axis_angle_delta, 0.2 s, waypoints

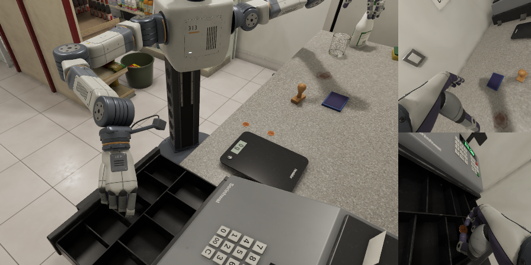R 735 -455 65, 18 -18 -97, 98 -8 20, 10, tips 18 29 107, 18 63 108, 6 45 64, -10 43 57, -22 41 52. L 398 483 294, 0 0 -100, -100 0 0, 96, tips 15 12 123, 21 -106 124, 4 -106 125, -13 -107 122, -28 -104 102. Base. Camera 1129 -456 626, -68 31 -67, 39 92 2

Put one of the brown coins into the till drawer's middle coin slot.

right position: 0.0 -0.1 -0.9; rotation: -0.57 -0.63 -0.52 0.1; gripper: 0.0; thumb: 0.0 0.3 -0.2; index: 0.1 -0.4 -0.2; middle: 0.0 0.0 0.0; ring: 0.0 0.0 0.0; little: 0.1 -0.1 0.0
left position: 0.0 0.0 0.0
base: 0.0 0.0 0.0
